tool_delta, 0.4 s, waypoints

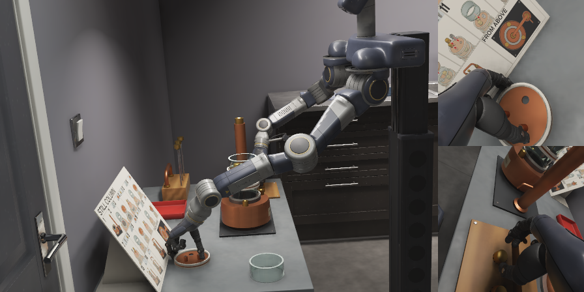R 125 707 2156, -2 100 -4, -37 -5 -93, 36, tips 15 22 124, 24 72 125, 6 72 125, -10 40 66, -22 39 59. L -155 739 1569, 7 100 -3, 91 -8 -42, 84, tips 15 2 125, 24 -97 127, 6 -96 126, -10 -40 63, -21 -39 57. Base. Camera 753, -2 24 97, 100 8 0

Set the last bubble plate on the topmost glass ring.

R500500500500500500501t500500500i500500500m500500500r500500500l500500499 L502502457500500500485t500484502i499508501m500511500r500500496l500499496 B500500500
